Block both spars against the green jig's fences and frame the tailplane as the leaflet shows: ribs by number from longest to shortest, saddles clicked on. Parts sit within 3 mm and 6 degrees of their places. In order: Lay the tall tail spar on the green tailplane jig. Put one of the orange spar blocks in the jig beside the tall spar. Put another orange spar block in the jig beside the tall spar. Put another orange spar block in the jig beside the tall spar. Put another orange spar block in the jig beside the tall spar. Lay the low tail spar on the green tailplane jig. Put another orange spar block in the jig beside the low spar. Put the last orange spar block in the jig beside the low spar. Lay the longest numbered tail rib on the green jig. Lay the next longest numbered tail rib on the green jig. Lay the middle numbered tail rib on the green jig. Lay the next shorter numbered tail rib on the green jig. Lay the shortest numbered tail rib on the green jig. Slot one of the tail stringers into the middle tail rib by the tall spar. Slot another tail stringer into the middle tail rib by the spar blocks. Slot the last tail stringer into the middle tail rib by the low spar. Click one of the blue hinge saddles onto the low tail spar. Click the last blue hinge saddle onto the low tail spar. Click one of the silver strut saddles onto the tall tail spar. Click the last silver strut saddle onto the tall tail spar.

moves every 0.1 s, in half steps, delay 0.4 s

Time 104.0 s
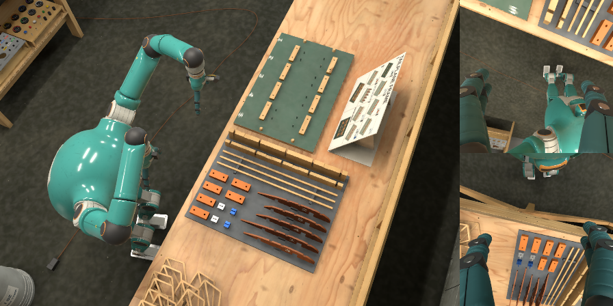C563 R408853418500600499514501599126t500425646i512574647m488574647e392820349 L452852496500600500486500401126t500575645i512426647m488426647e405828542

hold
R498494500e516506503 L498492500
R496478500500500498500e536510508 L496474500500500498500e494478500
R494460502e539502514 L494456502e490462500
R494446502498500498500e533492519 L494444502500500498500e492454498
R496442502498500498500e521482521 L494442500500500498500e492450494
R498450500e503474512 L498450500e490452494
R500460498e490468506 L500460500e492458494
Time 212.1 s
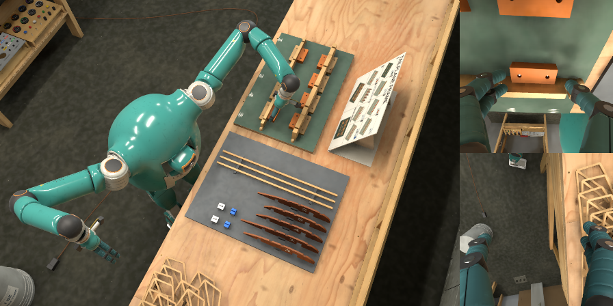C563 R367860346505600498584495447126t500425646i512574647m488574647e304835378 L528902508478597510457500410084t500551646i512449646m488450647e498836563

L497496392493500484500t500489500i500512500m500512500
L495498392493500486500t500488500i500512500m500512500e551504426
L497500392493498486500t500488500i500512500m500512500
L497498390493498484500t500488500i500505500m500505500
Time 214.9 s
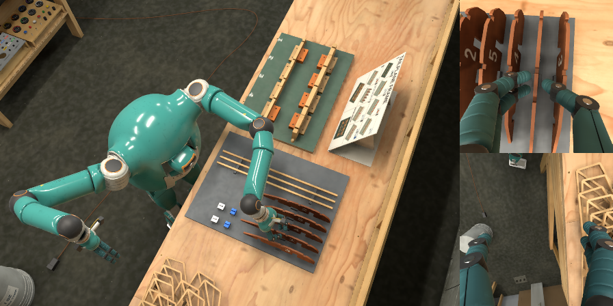C563 R367860346505600498585495447126t500425646i512574647m488574647e304835378 L527898369548586485461506408015t500516645i512485647m488485647e510845451

L498524502
L498526502
L500522500
L500512500
L500504500
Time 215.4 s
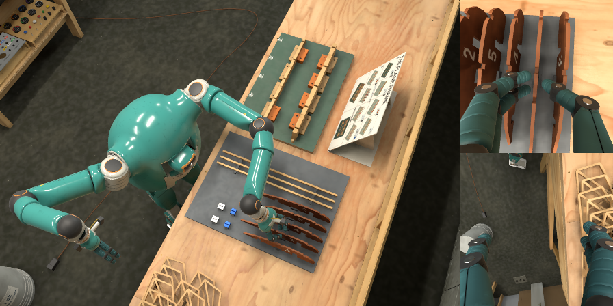C563 R366860346505600498584495447126t500425646i512574647m488574647e304835378 L527899369548586485461505408015t500516645i512485647m488485647e510846452

L500500500500502500500
hold
hold
Lt500496500i500504500m500505500
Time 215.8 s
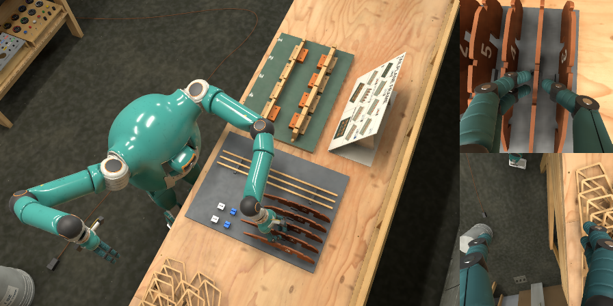C563 R367860346505600498584495447126t500425646i512574647m488574647e304835378 L527904369548586485461505408015t500516645i512485647m488485647e511848451

Lt500495500i500505500
Lt500495500i500505500m500506500
Lt500495500i500505500m500506500
Lt500495500i500505500m500506500
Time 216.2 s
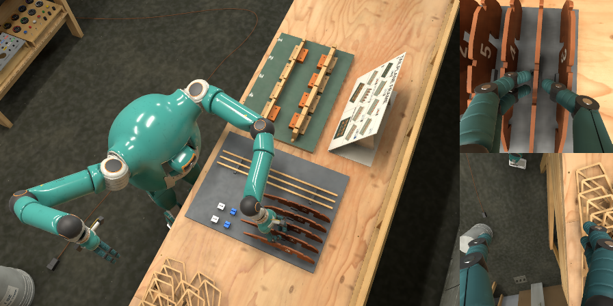C563 R367860346505600498584495447126t500425646i512574647m488574647e304835378 L527904369548586484460505408015t500516645i512485647m488485647e511848452

Lt500501500i500505500m500501500
Lt500494497i500504498m500505497
Lt500484491i500511494m500513493
Lt500474485i500517490m500519490
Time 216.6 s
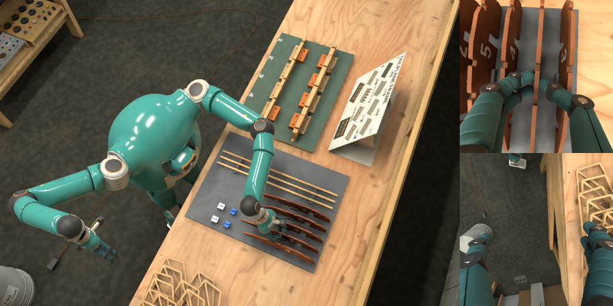C563 R367860346505600498584495447126t500425646i512574647m488574647e304835378 L527904369548586484460505408004t500511646i512490647m488490647e511848452

Lt500473485i500519490m500521490
Lt500475485
hold
Lm500521489
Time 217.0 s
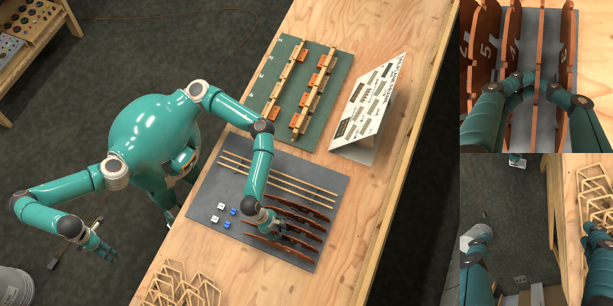C563 R367860346505600498584495447126t500425646i512574647m488574647e304835378 L527904369548586484460505408001t500510645i512492646m488492646e511848452

hold
L500498500
L500484500
L500464502
L500446506
L503436514
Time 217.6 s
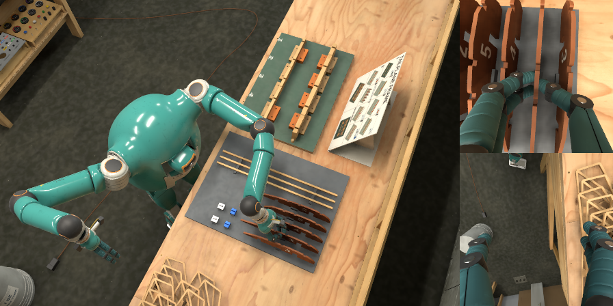C563 R367860346505600498584495447126t500425646i512574647m488574647e304835378 L527904369548586484460505408000t500509645i512492646m488492646e511848452

L508432536
L512436559
L517448577
L520464589
